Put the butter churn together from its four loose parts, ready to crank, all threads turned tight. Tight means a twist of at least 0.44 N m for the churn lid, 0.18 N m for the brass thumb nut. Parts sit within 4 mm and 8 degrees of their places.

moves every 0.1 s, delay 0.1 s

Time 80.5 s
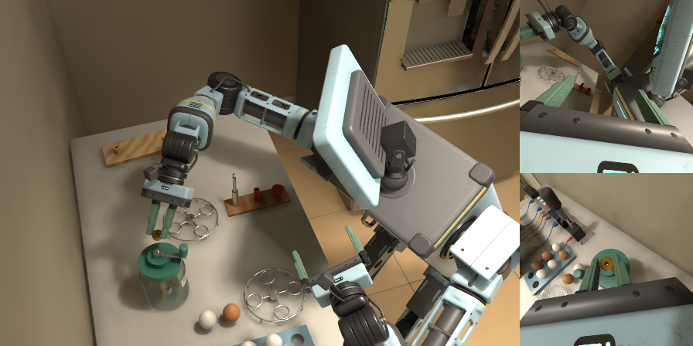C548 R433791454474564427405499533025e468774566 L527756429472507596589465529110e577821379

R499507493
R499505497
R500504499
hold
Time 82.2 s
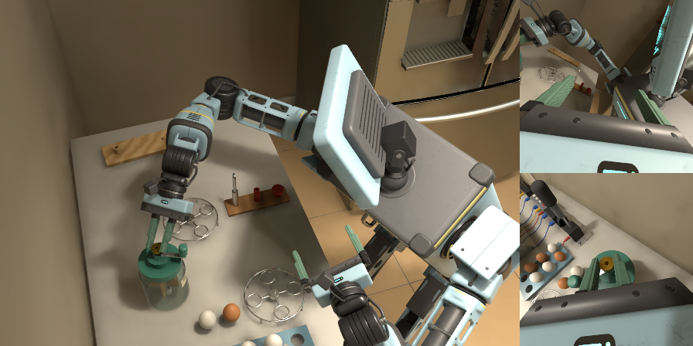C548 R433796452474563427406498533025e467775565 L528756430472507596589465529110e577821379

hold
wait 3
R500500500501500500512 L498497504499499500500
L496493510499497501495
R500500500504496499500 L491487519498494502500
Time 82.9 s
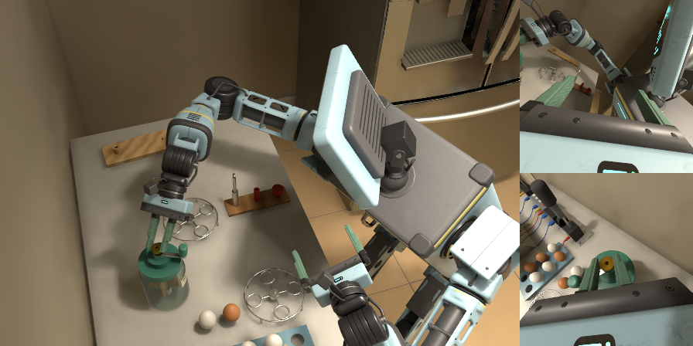C548 R433796452474564428405498533031e467775565 L527755430472508596589465529110e577821379

R500499500509490498500 L486483526497491502492
R501498500517483496500 L480479534495488502500
R503499501524476496500 L474479539494485502492
R503499501528472498500 L468484539492482502500e481466506
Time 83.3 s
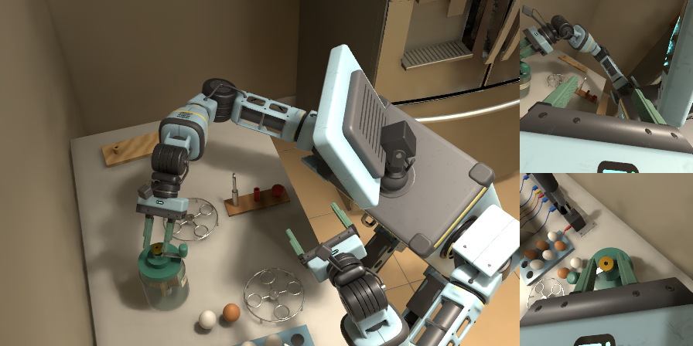C548 R433796452486575435402498518037e465773559 L521748441459512591585469542097e572813379

R501499502529470501500 L463492537491480502491
R500501503530470504500 L458502532491480502500
R498502504529469507500 L454512525491479501492
R497502503523466510500 L453523516491479500500
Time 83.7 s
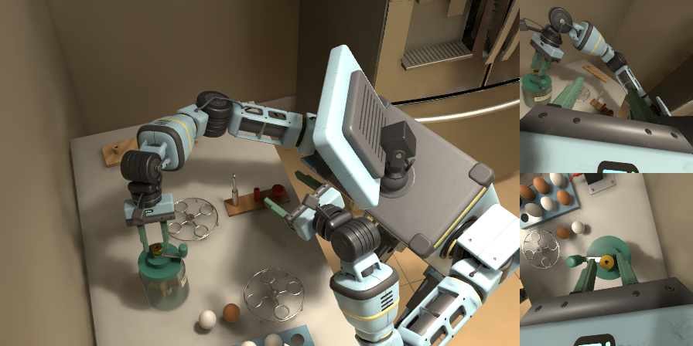C548 R434796453507596471404499474037e464765534 L505745457436521574571479568080e565798382

R496502503517461510500e508490471 L454531509492480500494
R496502502509455508500 L455538502493482499500
R498501500503451504500 L457542497493483498494
R499501500501449501500 L459545493493485498500
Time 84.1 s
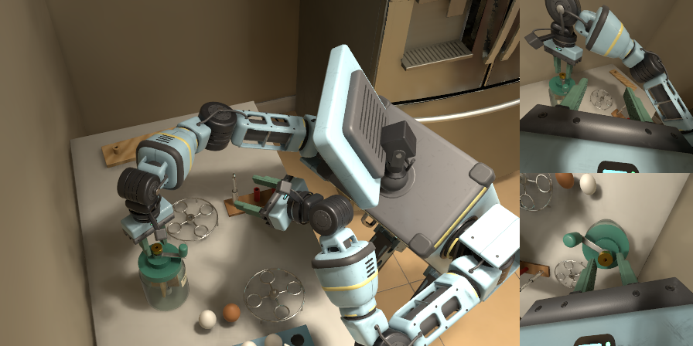C548 R433796454501600499435500424037e467761520 L485757461418529549548489587066e560795388

R500500500500448501500 L462546491494486498496
R500500500500449500500 L464546488495487497500
R500500501500453500500 L467545487496488497497
R500500500500464500500 L472540488496490498500
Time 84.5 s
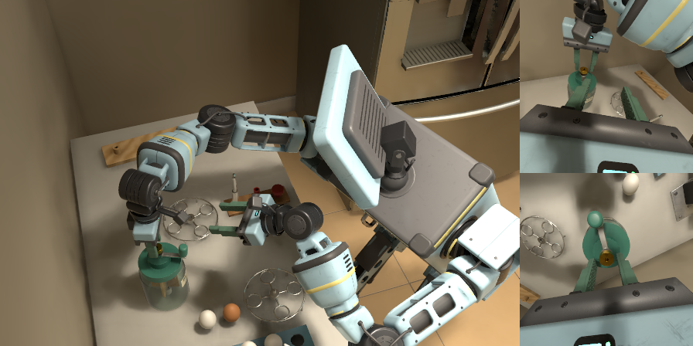C548 R432797454500600500506500400037e467762520 L468777457411535528528496596056e557801392

R500500500500477500500e501498501 L478533490497493499500
R500500500500489500500 L485523493498495499500
L491514495499496499500
R500500500 L496506498
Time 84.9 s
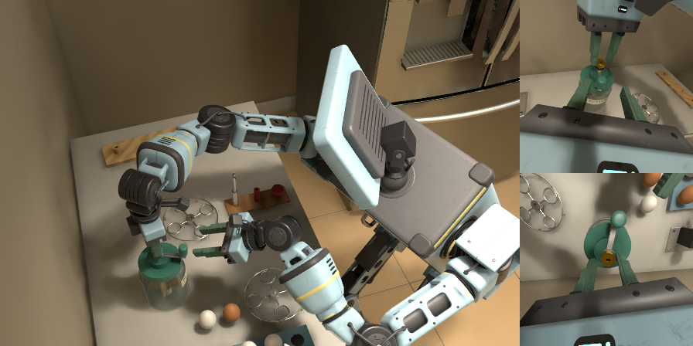C548 R432797454500600500544500410037e467762520 L458791453409538515517500599053e556806396

hold
hold
hold
hold
R501502499 L498502499500500500497
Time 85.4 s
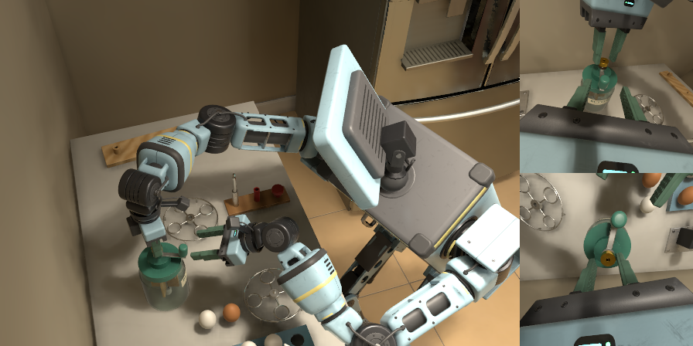C548 R432797454500600500543500410037e467762520 L457793452409539514515500599053e556807396

R502503499500500500496 L495505499500500500493
R502504499 L491508500
R502504499 L487508501500500500492
L484508501
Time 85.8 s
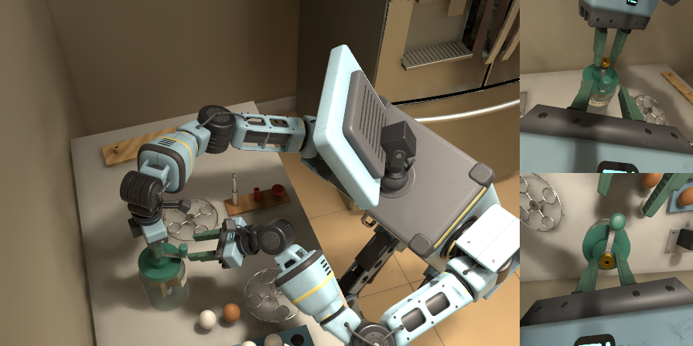C548 R433798453500600500543500410033e466763520 L454795452409539514515500599040e555808397

L483508502500500500492
L487506502
L492504502
L496502501
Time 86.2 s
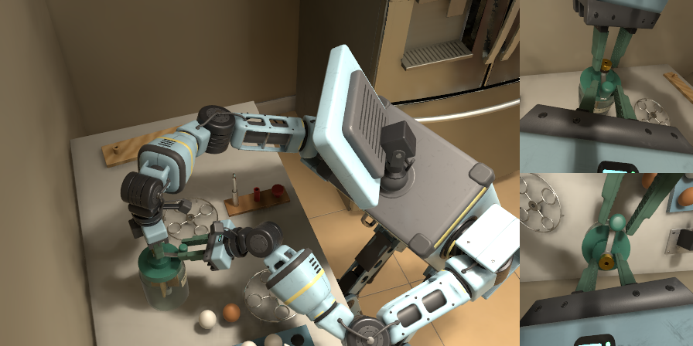C548 R433798453500600500543500410033e466763520 L448798452409539514515500599030e553808401

hold
hold
R500500500500500500467 L500499500500500500496
hold
hold
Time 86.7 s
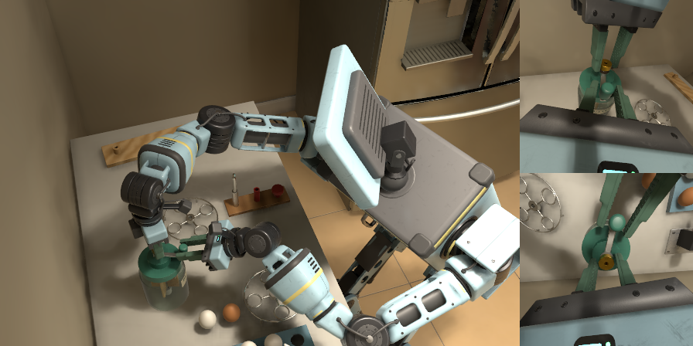C548 R433798453500600500543500410032e466763520 L447798453409539514515500599029e553808401

hold
hold
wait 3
R500501500500509500500
R500501500500524500500
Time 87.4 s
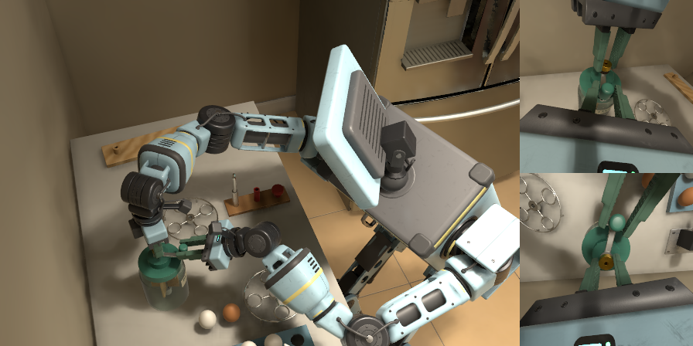C548 R433798453500600500542500409025e466763520 L447798453409539514515500599026e553808402

R500502500500535500500
R500502500500539500500
R500502500500539500500
R500502500500539500500
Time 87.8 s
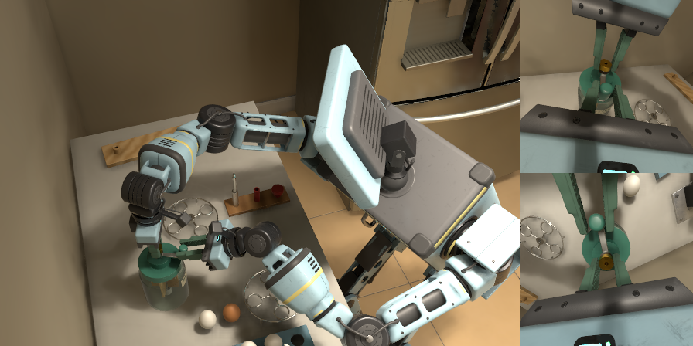C548 R434798453499600500491500400025e466763520 L447798453409539514515500599026e553808402

R500501500500540500500
R500501499500540500500
R500501499500539500500
R500501499500539500500
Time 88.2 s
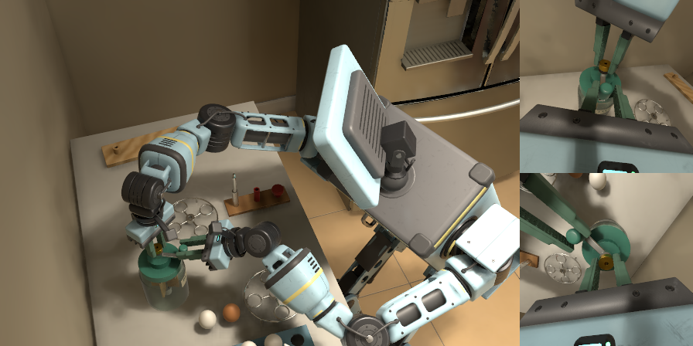C548 R433798453499600500437500423025e466762521 L447798453409539514515500599026e553808402

R500501500500539499500
R500501500500539499500
R500501500500539500500
R501502499500539500500
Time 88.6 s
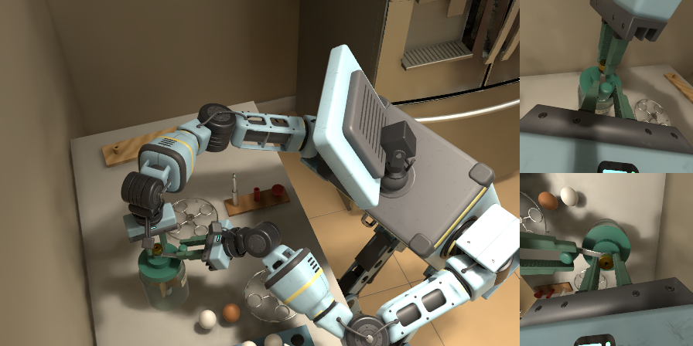C548 R433798453499600500404499471025e467762521 L447798453409539514515500599026e553808402

R500501499500539499500
R500501499500539499500
R500502499500540500500
R500502499500540500500
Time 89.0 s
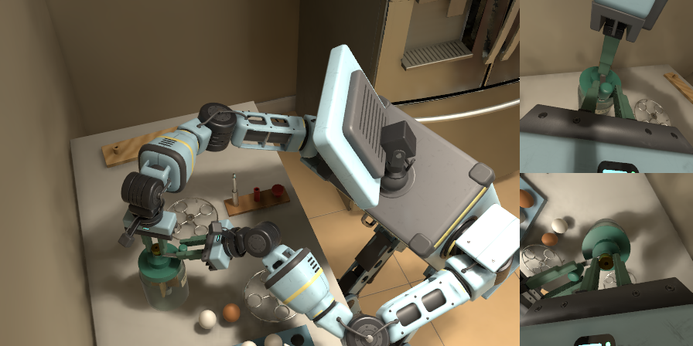C548 R433798453499600501405499530025e467761520 L447798453409539514515500599026e553808402

R500502500500539500500
R500501500500539500500
R500501499500539500500
R500501499499538500500
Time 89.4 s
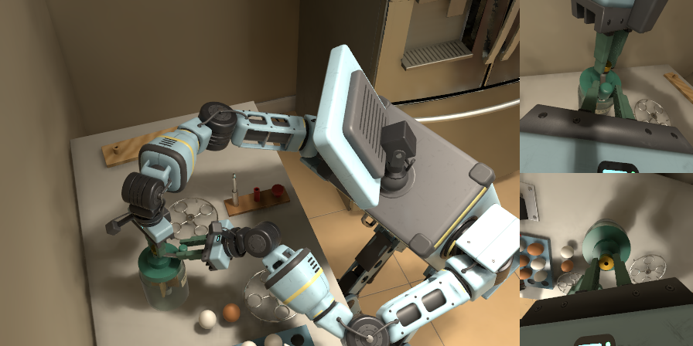C548 R434798453499600501438499578025e467761520 L447798453409539514515500599026e553808402

R500501500499529499500
R500501500500519499500
R500501499500514500500
R500501499500513500500
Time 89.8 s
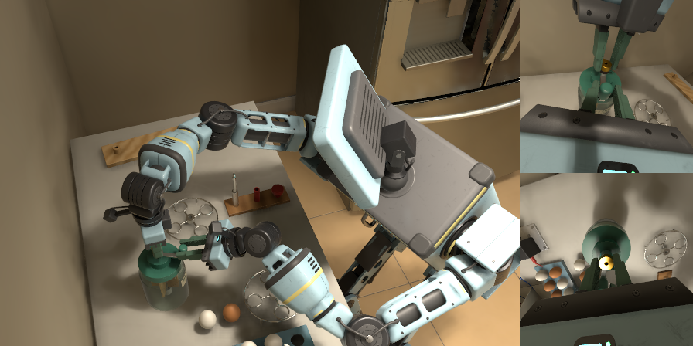C548 R434798453499600501473499596025e467760520 L447798453409539514515500599026e553808402

R500501500499513500500
R500501500499513500500
R500501500500513500500
R499501499500513500500
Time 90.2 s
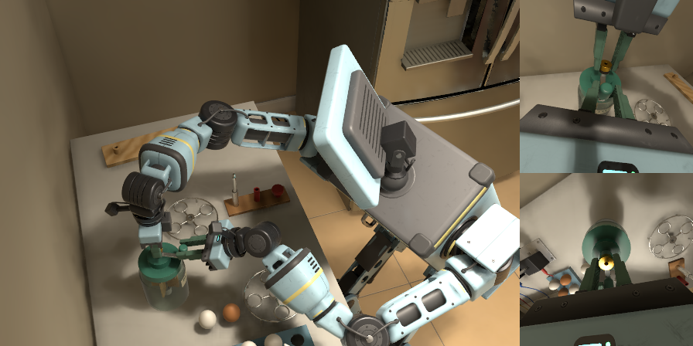C548 R434798453499600501492499600025e467760521 L447798453409539514515500599026e553808402

R499501499500513499500
R500501500500513500500
R500502500499513500500
R500501500499512500500
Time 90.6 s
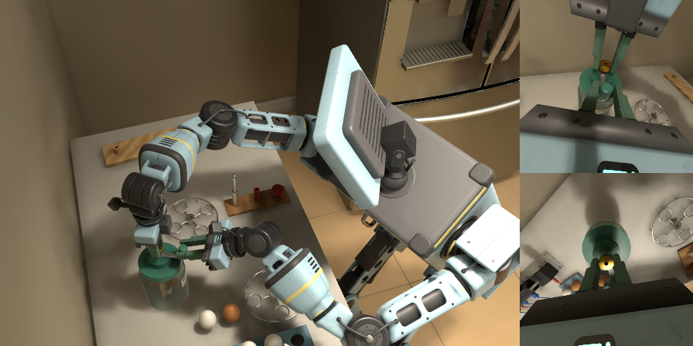C548 R434798453499600501513499599025e467760520 L447798453409539514515500599026e553808402

R499501499500512500500
R499501499500513500500
R500502500500513500500
R500502500499513500500
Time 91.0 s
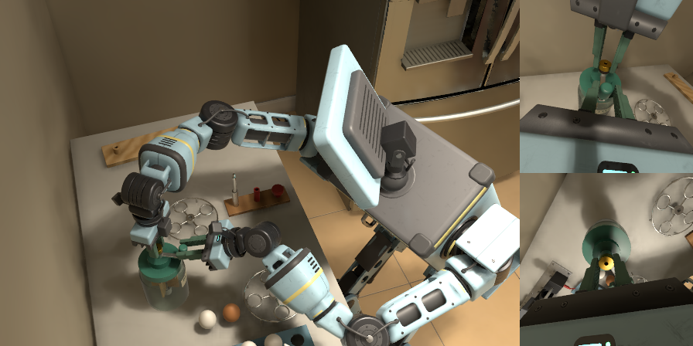C548 R434798453499600501532499595025e467759520 L447798453409539514515500599026e553808402

R500501500500521500500
R499501500500532500500
R499501500500537500500
R500501500500539500500
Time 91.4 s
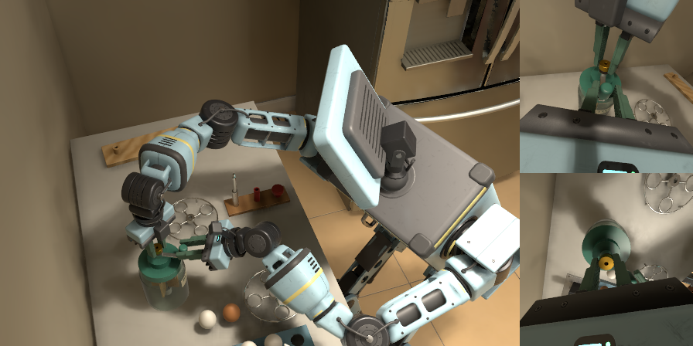C548 R434798453499600501564500576025e468759521 L447798453409539514515500599026e553808402

R500501500500540500500
R500501500500539500500
R500501500500539500500
R500501500500539500500
